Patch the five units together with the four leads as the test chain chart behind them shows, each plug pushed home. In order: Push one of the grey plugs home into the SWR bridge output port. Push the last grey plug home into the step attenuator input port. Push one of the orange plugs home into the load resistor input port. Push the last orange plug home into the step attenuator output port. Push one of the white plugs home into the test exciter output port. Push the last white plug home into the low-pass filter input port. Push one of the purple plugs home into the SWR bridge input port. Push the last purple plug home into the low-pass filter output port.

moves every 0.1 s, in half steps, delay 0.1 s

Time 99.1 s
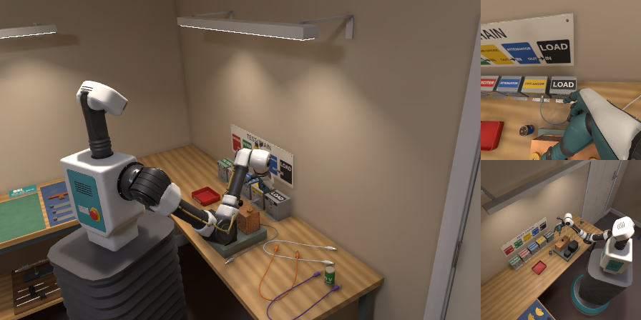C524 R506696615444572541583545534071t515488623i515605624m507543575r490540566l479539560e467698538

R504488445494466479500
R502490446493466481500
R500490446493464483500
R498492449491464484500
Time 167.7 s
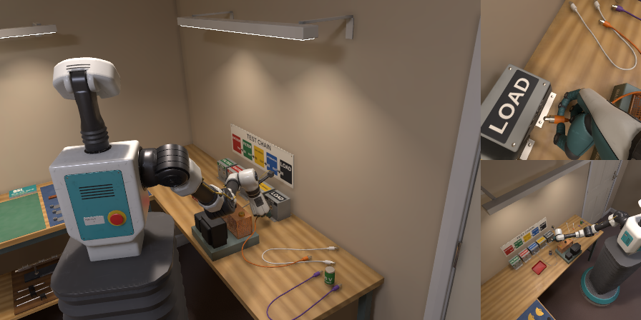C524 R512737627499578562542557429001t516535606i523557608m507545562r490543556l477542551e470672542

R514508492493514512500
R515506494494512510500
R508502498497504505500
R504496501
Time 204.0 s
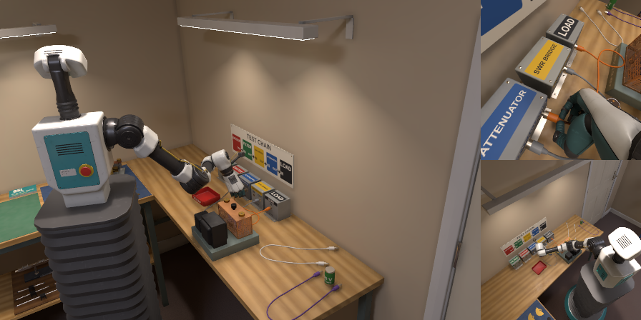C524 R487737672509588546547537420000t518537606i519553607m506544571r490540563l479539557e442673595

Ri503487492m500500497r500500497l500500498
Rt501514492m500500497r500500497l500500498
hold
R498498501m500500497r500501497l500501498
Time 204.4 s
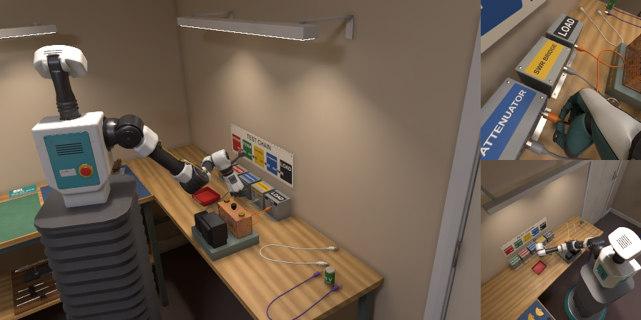C524 R486737672509588546547537420000t518537606i519553608m506544568r491540560l479540554e442673595

R497498503500502500500
R498496507501504502500m500500497l500501498
R502494508499506502500m500501498r499501498
R509492510499506502500
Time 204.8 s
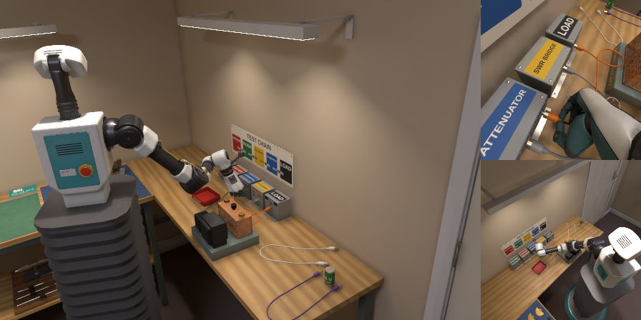C524 R486737672509588546546537419000t518537606i519553608m506544564r491541557l479541552e441673596

R514490513499508502500
R516488514499508502500
R519488516
R521488517
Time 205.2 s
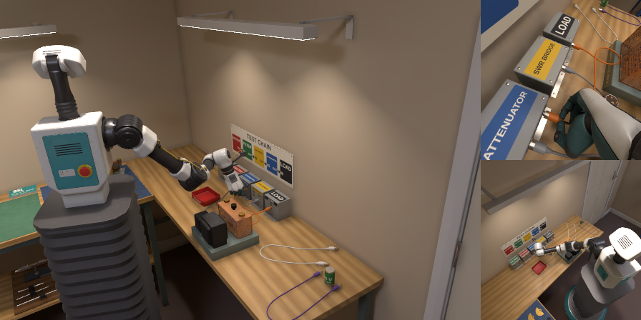C524 R487736673509589544540537416000t517537606i519553608m506545563r490542556l478541551e440672600

R523490517
R523488517
hold
hold
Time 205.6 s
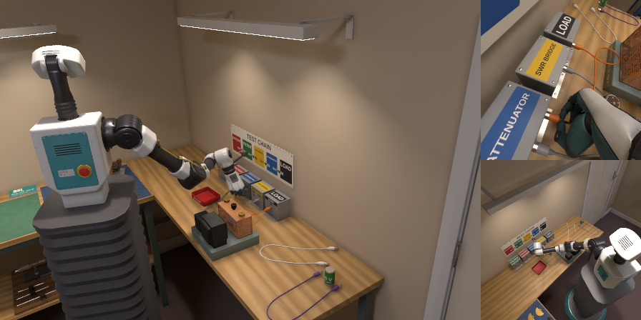C524 R488737673508590543539537416000t516538606i519554608m506545563r490542556l478541551e440672602

R513488509503496495500
R507492504505492495500
R502494499504488493500
R496496495503488495500
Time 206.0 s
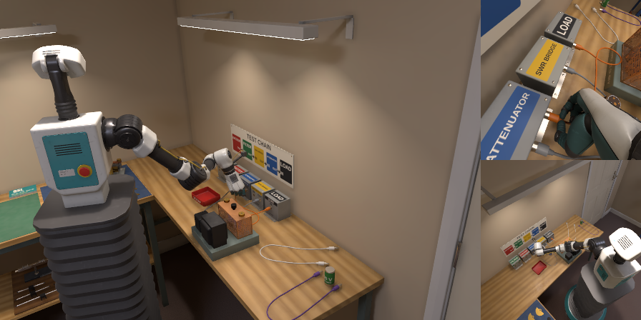C524 R488737673509589544541537417000t516538606i519554608m506545563r490542556l478541551e440672600

R492496494
Ri503486491r500501500l500501500
R493496496t502508495i502492494m500500502r500500501l500500501
Rt501498498i500504498m500499507r500499506l500499503
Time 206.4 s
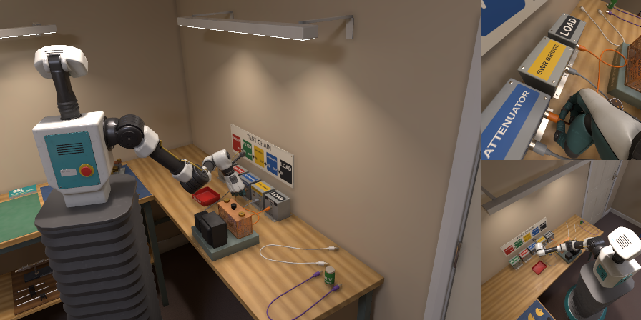C524 R488737673508588546547538420000t517538606i519553608m506545563r490542556l478541551e442673596

Rt500491500i498512499l501498507
Rt499490501i498513500m500499508r500499504l500499504
Ri498510501m500500506r500500502
Ri499503501m500500504r500500502l500500502
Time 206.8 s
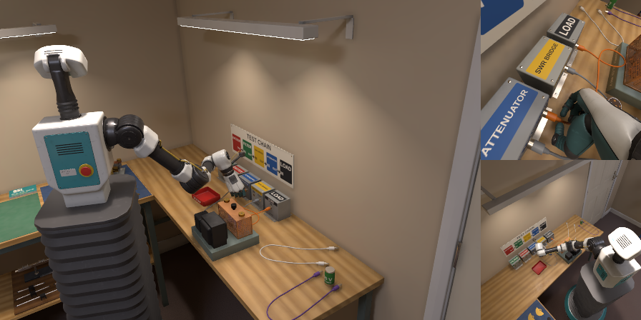C524 R487737672508588546547537420008t518531606i518563607m506544571r490541562l478540557e442673596

hold
Rt500500499r500500502
Rr500500502l501500501
hold
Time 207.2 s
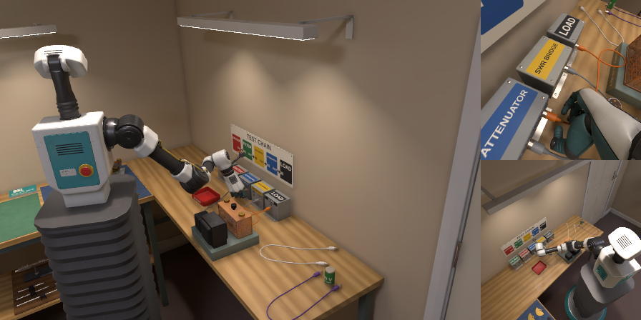C524 R487737672508588546547538420013t517527607i517566608m506543574r490541564l478540558e442673596

hold
R495482497499498498500i500501500r500499501
R492466494499498496500t500499501
R492452492495494491500
R494444491492492486500
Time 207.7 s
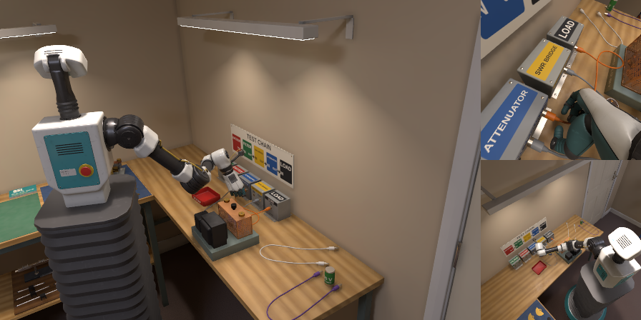C524 R486734672509588546548537420013t517527606i517567608m506543574r490540566l479540559e443673594

R495430491490492480500
R497418488489494476500
R503410487489496474500
R505410486491498475500
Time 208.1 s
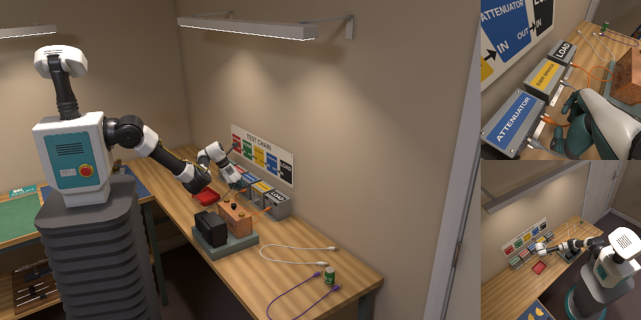C524 R486722670518589541556526421014t517527607i517567608m506543574r490540566l479540559e445672592

R504440491495500483500
R501474496
hold
hold
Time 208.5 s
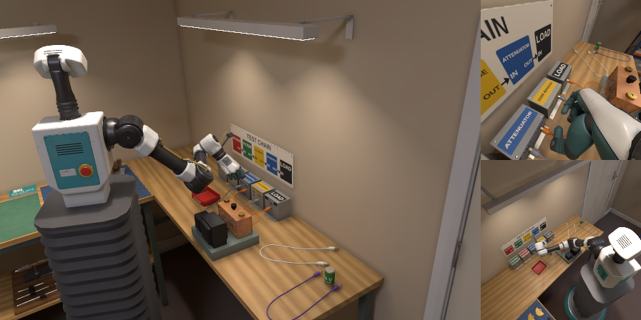C524 R487710668528588538559516421014t517527607i517567608m506543574r490540566l479540559e447671591

hold
R496496499
hold
B498499499
B495496498
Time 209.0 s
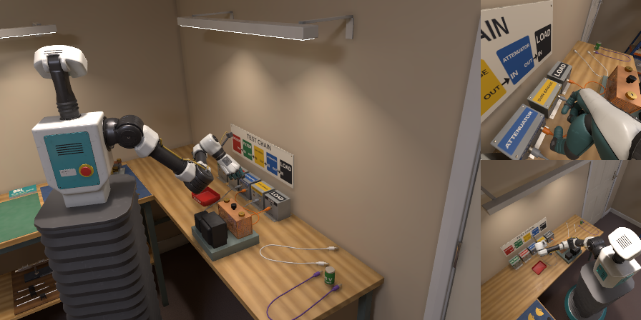C524 R487710668528588538559516421014t517527607i517567608m506543574r490540566l479540559e447671591

B490493496
B486491495
B483489493
B480486492
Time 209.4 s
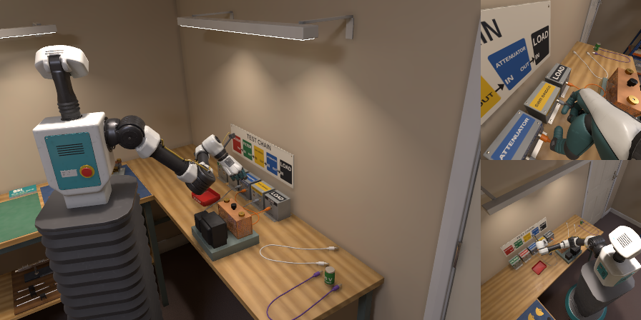C524 R491710664529588538558515420014t517527607i517567608m506543574r490540566l479540559e450671587

R498496499 B476483491
B473482490
B469480488
B467478487
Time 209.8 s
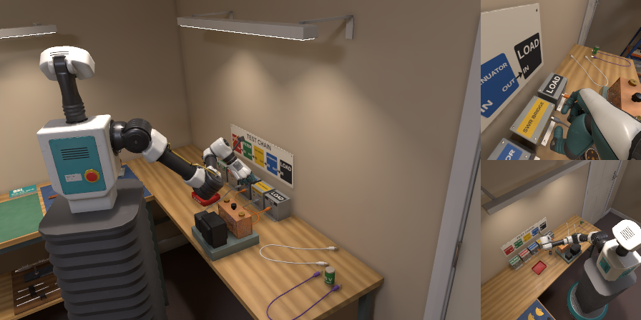C524 R502710651530588537556515418014t517527607i517567608m506543574r490540566l479540559e459671575

B465476486
B464476485
B461475485
B461474485
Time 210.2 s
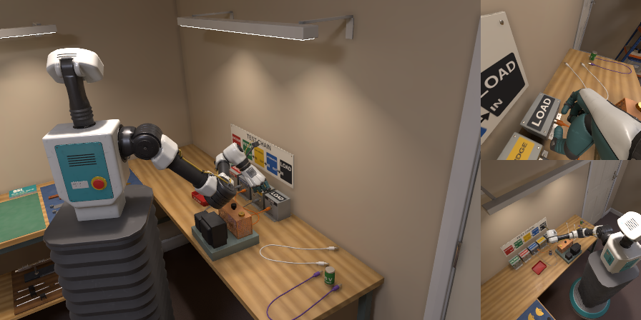C524 R518710631531588536552515416014t517527607i517567608m506543574r490540566l479540559e471671557

B460473484
B460473484
B459473484
B460474485
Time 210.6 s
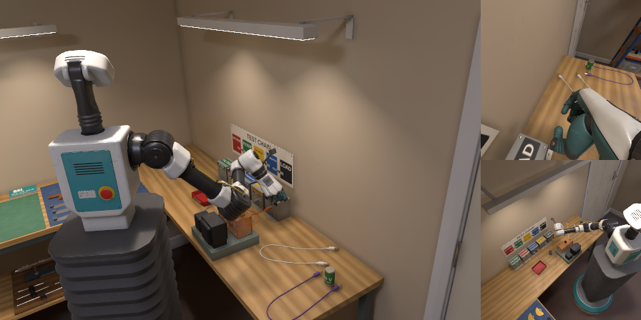C524 R534710607533588534548516414014t517527607i517567608m506543574r490540566l479540559e485671536

B461474485
B462475485
B464476486
B466478486
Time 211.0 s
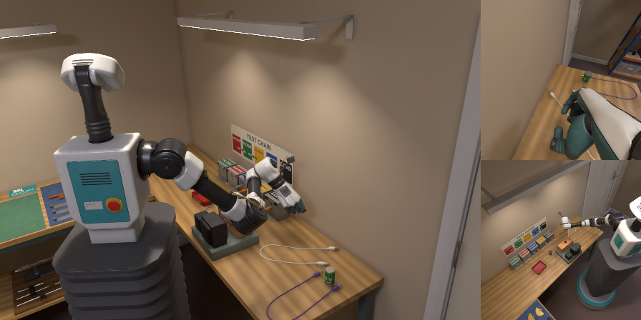C524 R550710583534588533544516412014t517527607i517567608m506543574r490540566l479540559e497671515

B468479487
B471481489
B474482490
B478485491
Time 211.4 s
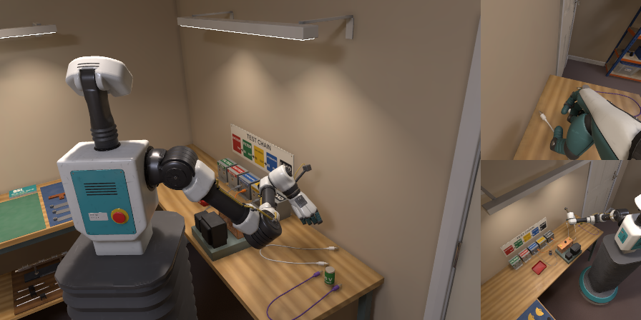C524 R560710565535588532541516410014t517527607i517567608m506543574r490540566l479540559e506671496

B481487493
B484489494
B488492495
B492495497
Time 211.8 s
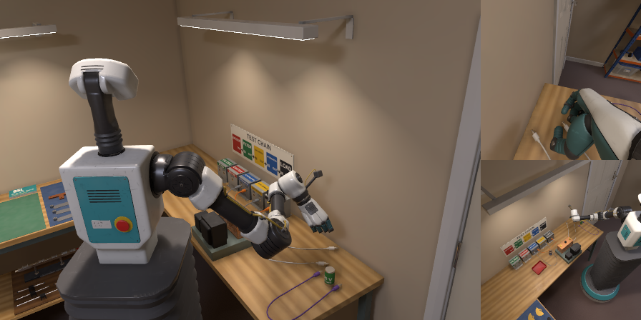C524 R569710550536588531539516409014t517527607i517567608m506543574r490540566l479540559e511671485

hold
hold
hold
hold
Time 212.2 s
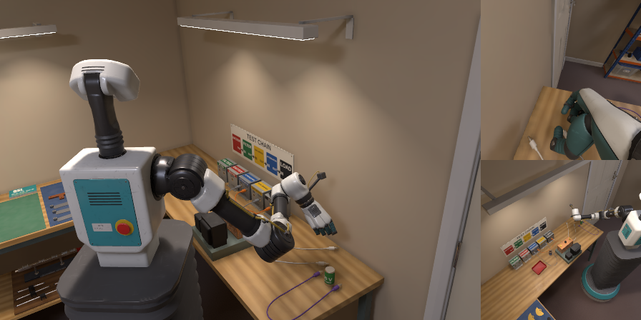C524 R570710547536588531538516409014t517527607i517567608m506543574r490540566l479540559e512671482

hold
hold
hold
hold
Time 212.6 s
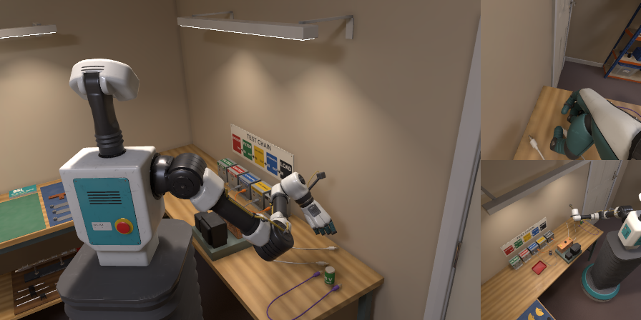C524 R570710548536588530538516409014t517527607i517567608m506543574r490540566l479540559e513671483

hold
R491526496497504503500
R483556492493510506500
R478580487489516507500
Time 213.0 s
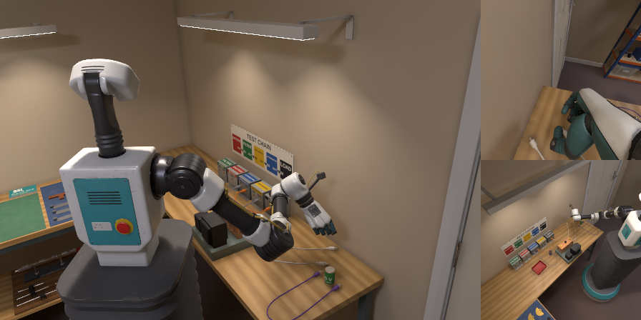C524 R570711547536588530538515409014t517527607i517567608m506543574r490540566l479540559e512671483

R477584490484520509500
R477582490480522510500
R475576492480520510500
R479566491483512507500
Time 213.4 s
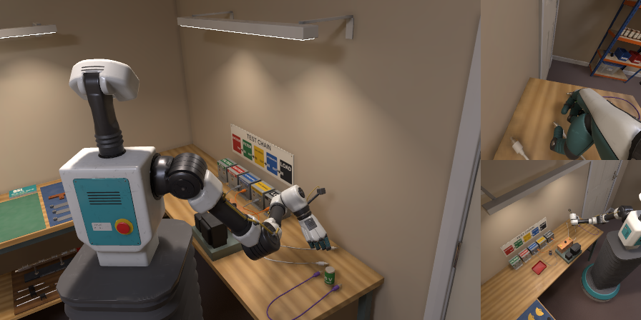C524 R566728545533593516525508403014t517527607i517567608m506543574r490540566l479540559e502677493

R483554490489506505500
R490530492495502504500
R495508495
R498496499
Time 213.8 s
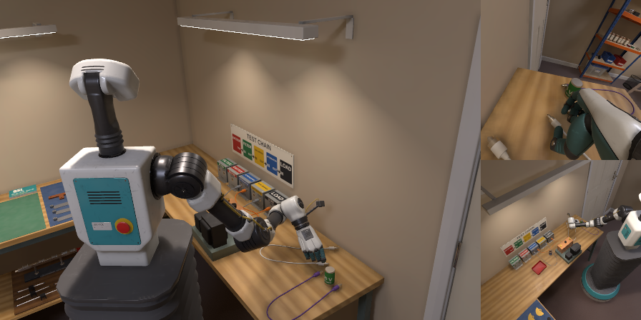C524 R563740543530595506519500402014t517527607i517567608m506543574r490540566l479540559e497678501

hold
hold
R498518499500502500500
R498538499500504500500
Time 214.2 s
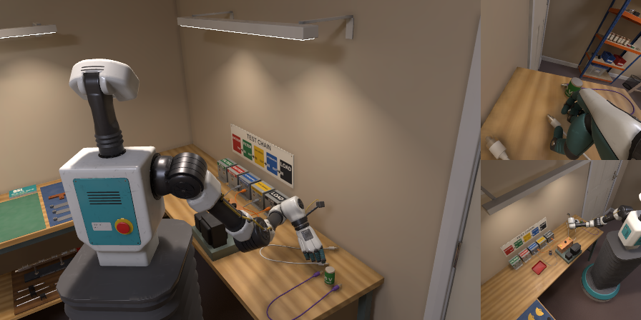C524 R562740543530595506519500402014t517527607i517567608m506543574r490540566l479540559e497678501

R498542499
R498530501
R498518499
R498510499
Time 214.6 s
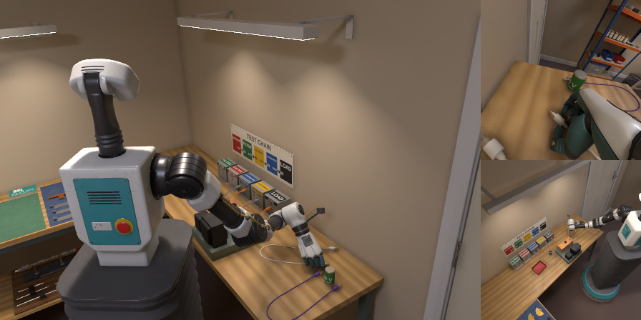C524 R563747543530595505517500401014t517527607i517567608m506543574r490540566l479540559e495677506

R498504499
hold
hold
Rt500505500i500495500
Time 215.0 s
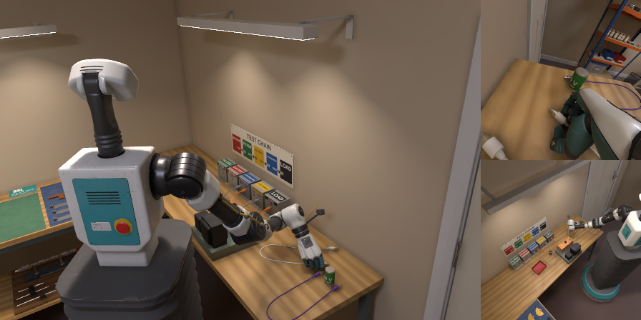C524 R563749543530595505517500401013t517527606i517567608m506543574r490540566l479540559e495676508

hold
R497502497
Ri501495500
hold
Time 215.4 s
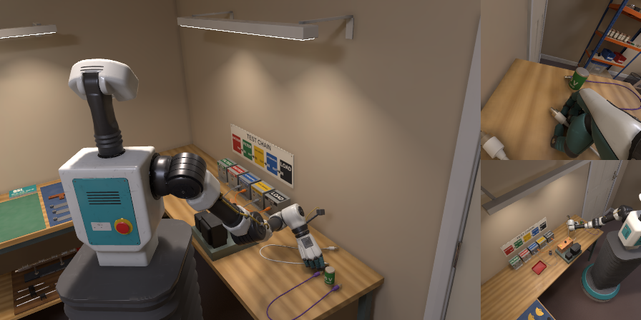C524 R563749543530595506517500401008t518531606i518563607m506543574r490540566l479540559e495676508

Rt500502500i501495500
Rt500500499i500499500
Rt501506497i501494497m500500497r500501498l500500499
Rt501512495i502489494r500500497l500500497
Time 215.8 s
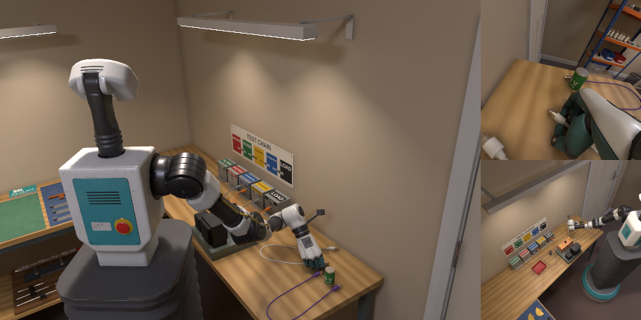C524 R563749543530595505517500401005t518531606i519560607m506543574r490540566l479540559e495676508

Rt501514494i502488493m500500497r500500497
Ri502487494m500500497r500500497
Rt501514495m500500497r500500497l501501498
R496498499m500500497r500500497l501501498
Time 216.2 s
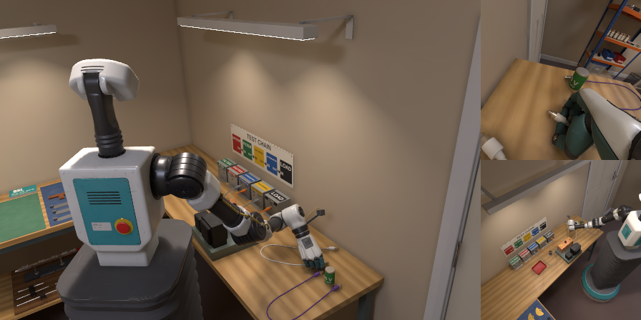C524 R563749543530595505517500401002t518534604i519558606m506544571r490540563l479540556e495676508

R496492499t502513494m500500497r500500497l501501498
R496484499i503487493m500500497r500501497l500500498
R498468499t502511494i502488493m500500497l500500498
R498458499t501507497i501492496m500500497r500501497l500500498
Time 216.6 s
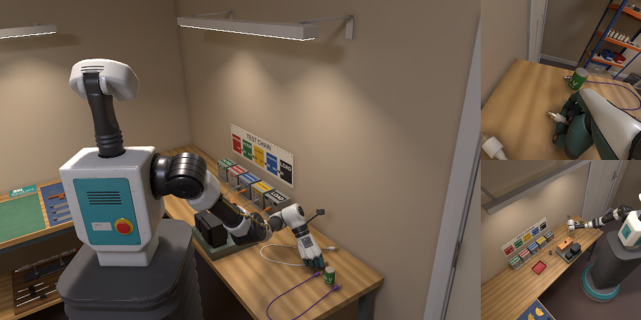C524 R562748543530595505517500401001t517534605i518558607m507544567r490540559l479541554e495677507

R498466499t501504498i501494497l500501498
Rm500501498r500501498
hold
Rm500501499r499502499
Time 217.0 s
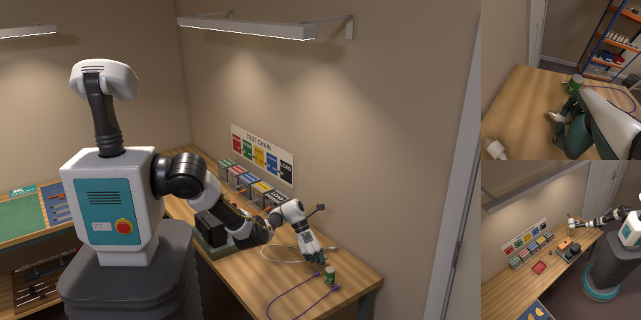C524 R562743543530595505517500401002t518534606i518559608m507544564r490541556l478541551e496677504

hold
R497482505498494494500t501506497i502492496
R496454516498486486500
R492430523498478478500
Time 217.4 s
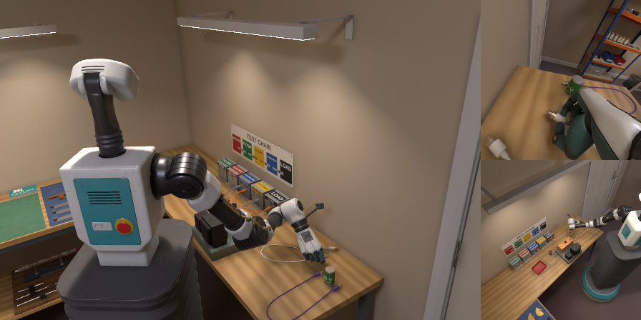C524 R562741544532595505520499402003t518534605i519559608m507545563r490543556l478542551e496678503

R489414528499474473500i501492496
R487404528502474470500t501508497i501490495
R489398530506474467500t501509496i501489494
R489394528508476467500t502511495i502488493
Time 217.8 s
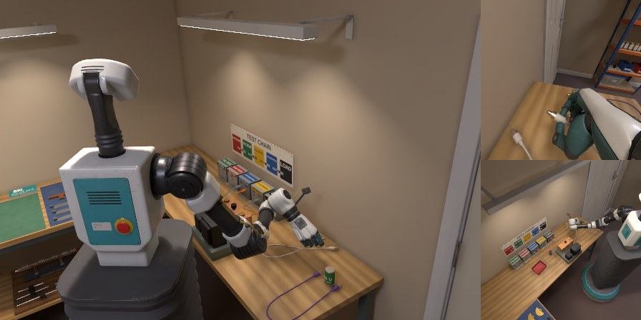C524 R561724549547587513535495407002t517534606i519558608m507545563r490543556l478542551e494681497

R487392528510478468500t502513493i503486491
R484390525511480470500t502515492i503485490
R486388525511482470500i503485490
R485390521511484472500t503515492
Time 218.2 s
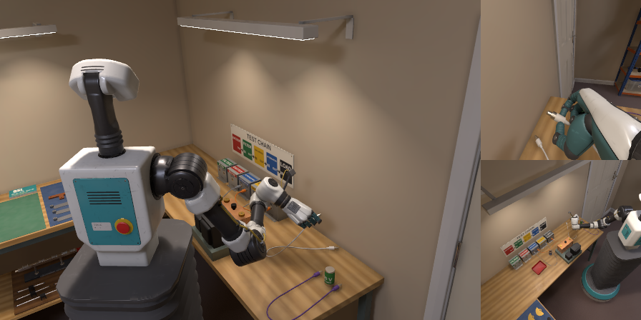C524 R559703555561574526547492412002t517535605i519558607m507545563r490543556l478542551e493683491

R485390521514486474500
R484390519514488474500
R484388517514490475500
R484388517517492477500
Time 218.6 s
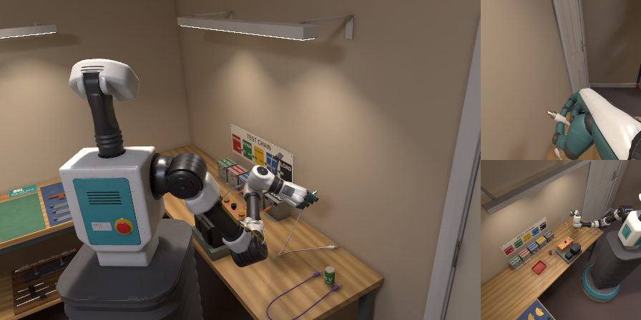C524 R557683559569562537553491416002t518535605i518558607m507545563r490543556l478542551e494682490

R483388515517494479500
R483386515517494479500
R481388513518496481500
R481388515520496482500
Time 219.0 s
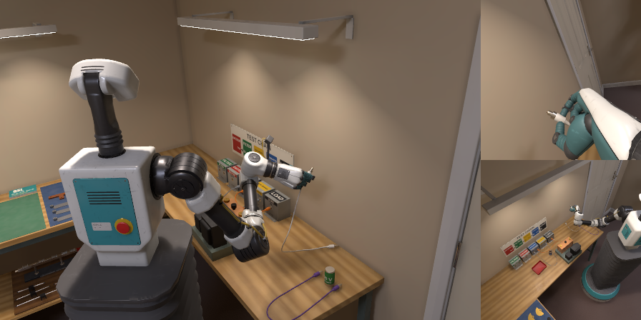C524 R555661563575547547556492418002t518535605i518558607m507545563r490543556l478542551e496681494

R481388515521498484500
R481390515521498486500
R479390516524496487500
R478390518525494487500
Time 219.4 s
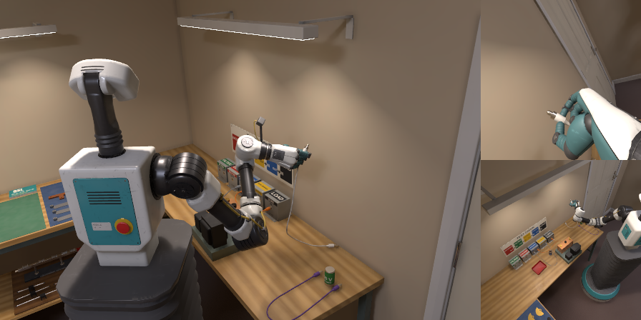C524 R551636566579530554557498418002t518535605i518558607m507545563r490543556l478542551e496678503

R476388519526494489500
R475390521525494491500
R474392526525492493500
R471394531525488493500
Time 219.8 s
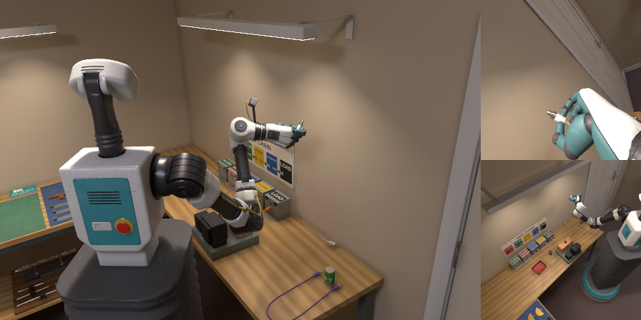C524 R547615571578515561561508421002t518535605i518558607m507545563r490543556l478542551e493673516

R468398536524486496500
R463400541522484496500
R461404548518482497500
R457410555514480496500
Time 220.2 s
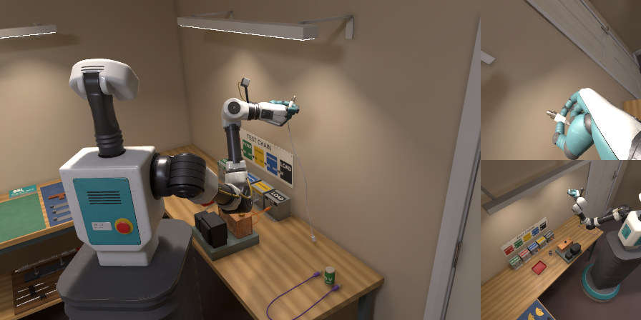C524 R541595579572503570568519429002t518535605i518558607m507545563r490543556l478542551e486663532

R455418562510478497500
R454428568507478496500
R453440571503478497500
R458452565499480496500
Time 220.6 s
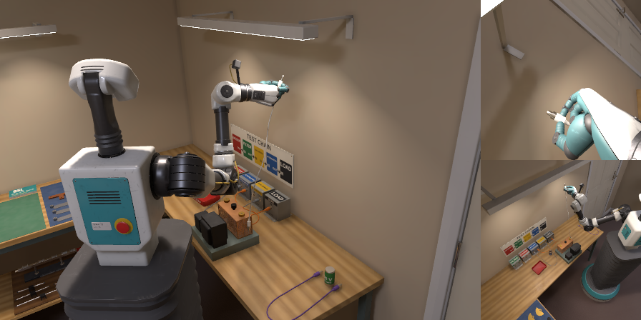C524 R533581591562498578577521439002t518535605i518558607m507545563r490543556l478542551e475652545

R461462556497482497500
R473474538497488497500
R486486516499494498500
hold
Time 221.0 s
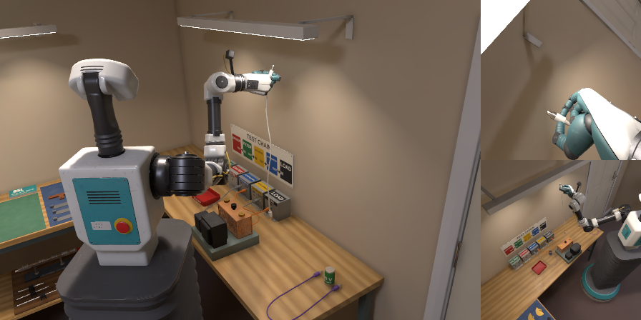C524 R526573603553498585583519448002t518535605i518558607m507545563r490543556l478542551e468645551

hold
hold
hold
R495496497
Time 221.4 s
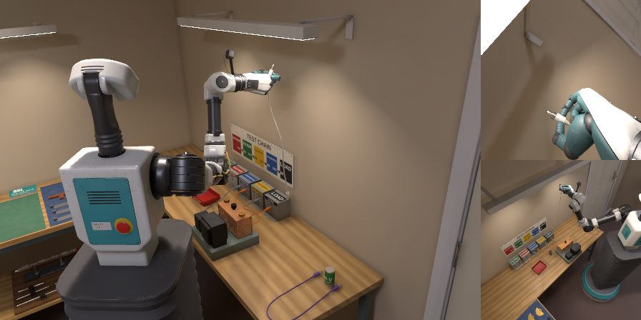C524 R526573603552497585584519449002t518535605i518558607m507545563r490543556l478542551e467644551

R495496495
hold
hold
hold
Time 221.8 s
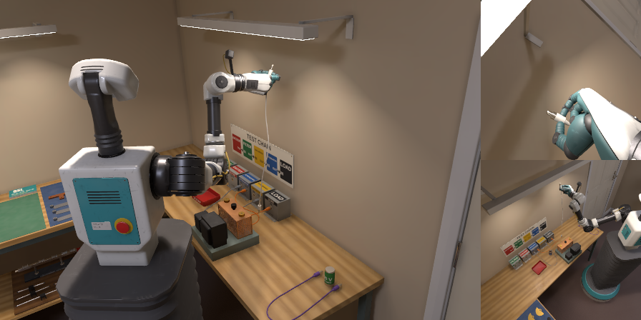C524 R525573603552497585584519449002t518535605i518558607m507545563r490543556l478542551e467645551

hold
hold
hold
hold
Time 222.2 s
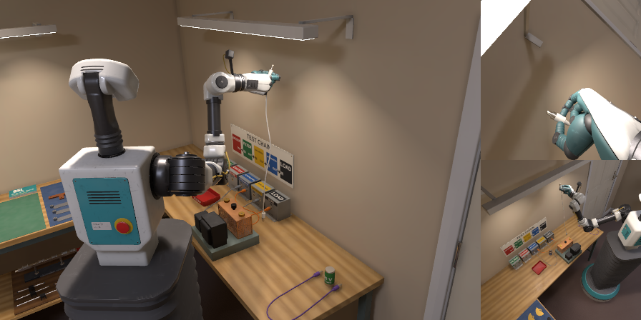C524 R525573603552497585584519449002t518535605i518558607m507545563r490543556l478542551e467645551

hold
hold
hold
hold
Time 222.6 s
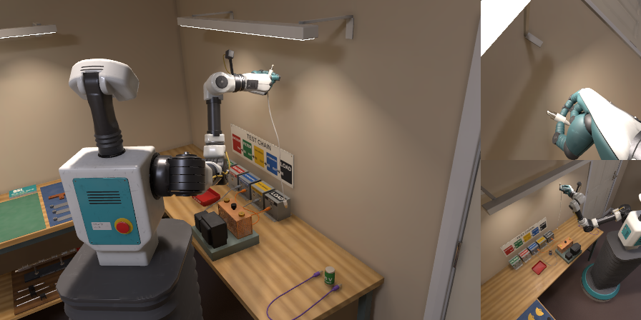C524 R525573603552497585584519449002t518535605i518558607m507545563r490543556l478542551e467645551

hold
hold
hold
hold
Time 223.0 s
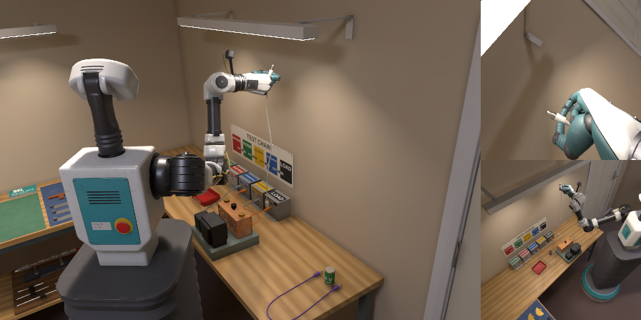C524 R525573603552497585584519449002t518535605i518558607m507545563r490543556l478542551e467645551

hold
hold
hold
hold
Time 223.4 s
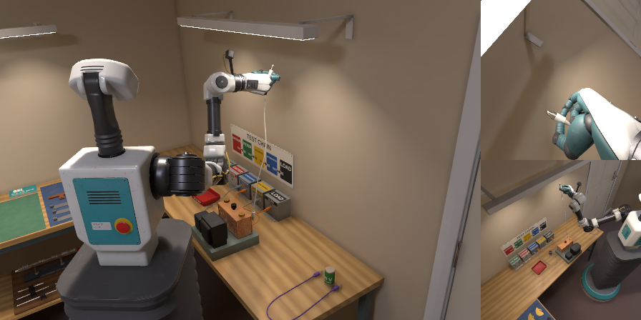C524 R525573603552497585584519449002t518535605i518558607m507545563r490543556l478542551e467645551

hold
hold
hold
Rt503514493
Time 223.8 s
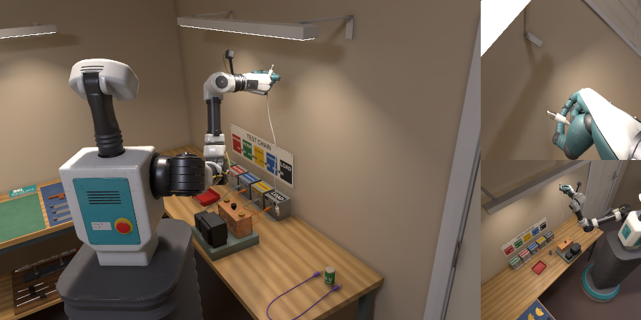C524 R525573603552497585584519449002t518535605i518558607m507545563r490543556l478542551e467645551

hold
hold
hold
hold
